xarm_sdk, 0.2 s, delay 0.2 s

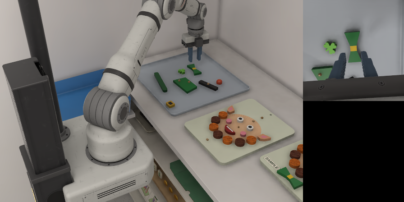R 620 395 909, 0 0 -100, 99 -13 0, 29. Base. Camera -240 -937 1808, 35 73 -58, 89 -45 -3
arm.set_servo_cartesian([619.6, 394.8, 908.9, -179.7, -0.1, 82.6])
arm.set_gripper_position(227)
base.move(0.0, 0.0, 0.0)

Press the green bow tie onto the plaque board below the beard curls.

arm.set_servo_cartesian([619.7, 394.1, 885.2, -179.7, -0.1, 82.5])
